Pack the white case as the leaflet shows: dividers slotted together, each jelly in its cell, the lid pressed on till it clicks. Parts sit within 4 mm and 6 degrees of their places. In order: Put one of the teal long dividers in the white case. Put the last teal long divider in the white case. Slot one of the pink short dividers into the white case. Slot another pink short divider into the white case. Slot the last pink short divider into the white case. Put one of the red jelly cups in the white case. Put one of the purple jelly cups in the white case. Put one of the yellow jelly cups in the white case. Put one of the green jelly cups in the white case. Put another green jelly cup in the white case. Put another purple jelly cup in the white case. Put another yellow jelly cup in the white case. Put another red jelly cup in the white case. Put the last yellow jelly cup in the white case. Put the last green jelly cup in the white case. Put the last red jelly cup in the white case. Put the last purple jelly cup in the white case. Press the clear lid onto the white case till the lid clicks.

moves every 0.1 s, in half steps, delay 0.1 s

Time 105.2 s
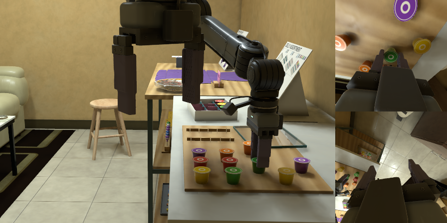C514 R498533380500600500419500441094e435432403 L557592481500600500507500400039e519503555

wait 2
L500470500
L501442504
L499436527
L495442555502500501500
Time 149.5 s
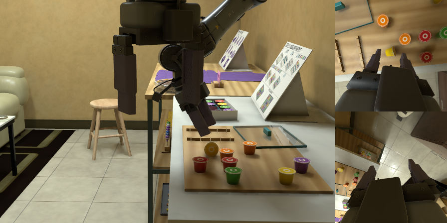C514 R498533380500600500419500441094e435432403 L529579511544590498464515408056e562487563

L499502497519524519500
L497502497518524521500e467516525
L498502499518524521500
L502500501519524519500
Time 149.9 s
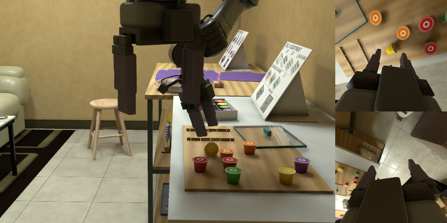C514 R497533380500600500419500441094e435432403 L528580511530595504445520419056e556489570

L499500502519524519500
L497502501519522519500e470520477
L499502497516520516500e491512463
L499500496511516512500e512500458
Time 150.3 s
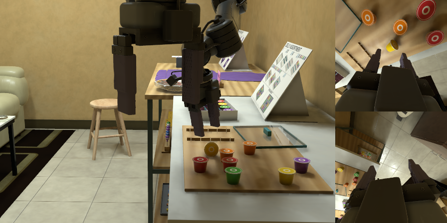C514 R497533380500600500419500441094e435432403 L528580511516598513428521434056e548494569

L492500491509514511500e550478437
L499500497511514512500e578456416
L511500506517516514500e558462433
L506500508520520517500e531474445
